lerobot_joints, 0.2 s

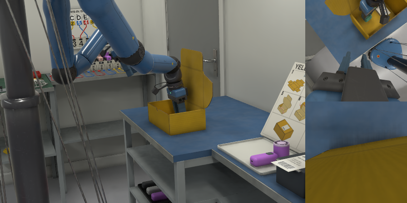R joints -40 36 43 -6 -72 41, 534 135 32, 16 0 -99, 0 -100 0, 38. L joints 31 -7 134 21 -112 -71, 387 314 212, 35 -18 -92, -74 -65 -16, 35. Torso joints 809. Base. Camera -206 -1534 534, 34 91 -23, 93 -36 -6
{"right_j1.pos": -39.9, "right_j2.pos": 35.6, "right_j3.pos": 43.4, "right_j4.pos": -6.0, "right_j5.pos": -72.1, "right_j6.pos": 41.3, "right_grip.pos": 40, "left_j1.pos": 31.0, "left_j2.pos": -7.4, "left_j3.pos": 133.9, "left_j4.pos": 21.0, "left_j5.pos": -112.3, "left_j6.pos": -71.1, "left_grip.pos": 37, "t1.pos": 808.9, "forward.pos": 0.0, "left.pos": 0.0, "turn_left.pos": 0.0}

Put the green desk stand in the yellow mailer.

{"right_j1.pos": -39.7, "right_j2.pos": 36.0, "right_j3.pos": 41.1, "right_j4.pos": -5.8, "right_j5.pos": -69.9, "right_j6.pos": 41.4, "right_grip.pos": 52, "left_j1.pos": 30.9, "left_j2.pos": -7.4, "left_j3.pos": 133.9, "left_j4.pos": 21.0, "left_j5.pos": -112.4, "left_j6.pos": -71.1, "left_grip.pos": 37, "t1.pos": 809.0, "forward.pos": 0.0, "left.pos": 0.1, "turn_left.pos": 0.0}
